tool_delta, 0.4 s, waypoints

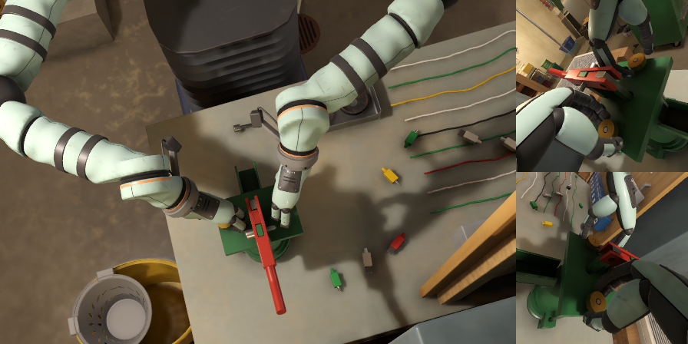R -161 1084 278, -1 100 0, 94 1 -35, 30, tips 12 19 104, 21 61 105, 5 63 106. L -52 1086 304, 0 100 1, 23 -1 97, 29, tips 17 -18 104, 20 -60 105, 4 -60 105. Base. Camera 1303, -9 94 32, 100 9 0

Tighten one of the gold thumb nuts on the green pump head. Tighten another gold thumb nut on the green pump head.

R499502500499500397492t501503500i499495500m500494499 L500500500500500397493t496496500i500503501m501504501 B500500500
